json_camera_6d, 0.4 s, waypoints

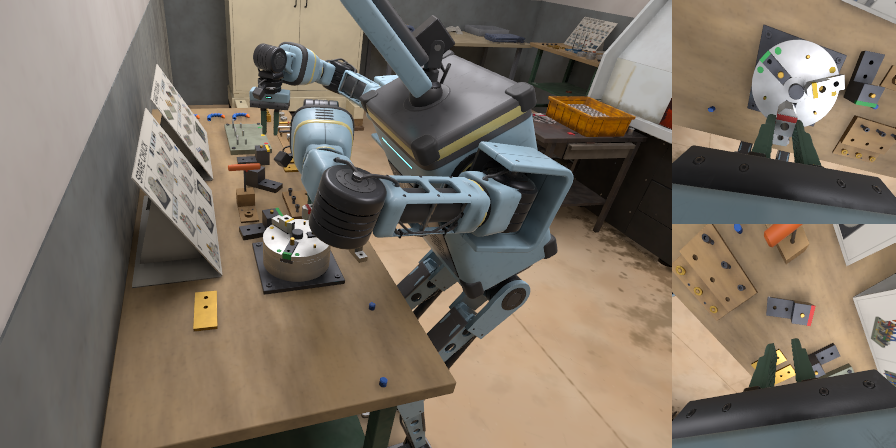R -199 -282 1329, -8 84 53, -100 -8 -2, 22. L -48 -37 991, -8 85 53, -35 -52 78, 24. Base. Camera 661, 8 -85 -53
{"right": {"position": [-0.199, -0.282, 1.329], "rotation": [-0.028, 0.533, -0.846, -0.996, -0.082, -0.019], "gripper": 0.022}, "left": {"position": [-0.048, -0.037, 0.991], "rotation": [-0.932, 0.123, -0.341, -0.353, -0.519, 0.778], "gripper": 0.024}, "base": [0.000, 0.000, 0.000]}

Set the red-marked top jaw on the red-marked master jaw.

{"right": {"position": [-0.200, -0.283, 1.327], "rotation": [-0.038, 0.524, -0.851, -0.996, -0.088, -0.010], "gripper": 0.022}, "left": {"position": [-0.042, -0.021, 1.015], "rotation": [-0.955, 0.089, -0.283, -0.286, -0.531, 0.798], "gripper": 0.019}, "base": [-0.001, 0.000, 0.000]}
